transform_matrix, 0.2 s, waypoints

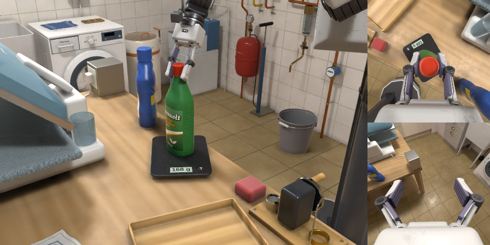R 606 -226 448, 80 38 -46, 44 -90 2, 96. L 476 497 262, 11 56 -82, 98 -19 0, 34. Camera 159 1383 589, 29 -85 -45, -95 -32 0
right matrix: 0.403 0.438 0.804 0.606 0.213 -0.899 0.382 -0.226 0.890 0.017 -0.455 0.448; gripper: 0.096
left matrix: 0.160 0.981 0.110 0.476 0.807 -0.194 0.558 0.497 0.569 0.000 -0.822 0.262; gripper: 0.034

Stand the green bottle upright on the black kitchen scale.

right matrix: 0.402 0.438 0.804 0.606 0.213 -0.899 0.383 -0.226 0.891 0.017 -0.454 0.448
left matrix: 0.160 0.981 0.109 0.477 0.807 -0.194 0.558 0.497 0.568 -0.001 -0.823 0.261; gripper: 0.068
